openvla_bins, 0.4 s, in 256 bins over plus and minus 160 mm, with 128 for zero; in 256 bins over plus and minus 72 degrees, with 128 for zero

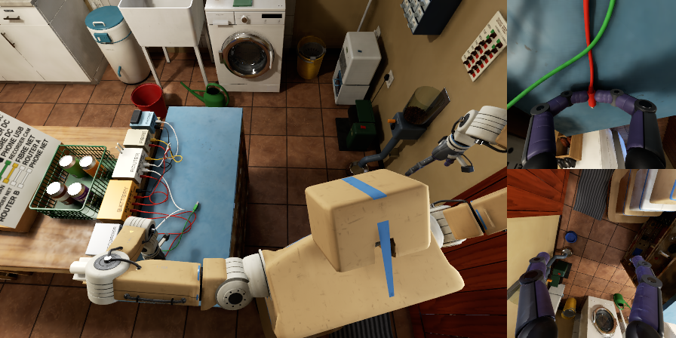R 603 -3 904, 3 48 88, -97 23 -9, 126, tips 0 -74 146, 0 74 147. L -370 385 1034, -7 66 75, 91 36 -23, 6, tips 0 12 128, 0 -11 129. Base. Camera 1077, -3 -48 -88

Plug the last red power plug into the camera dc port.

128 128 128 128 128 128 255 128 128 128 128 128 128 128 126 125 128 128 128 0 128 128 128 128 128 128 128 128 128
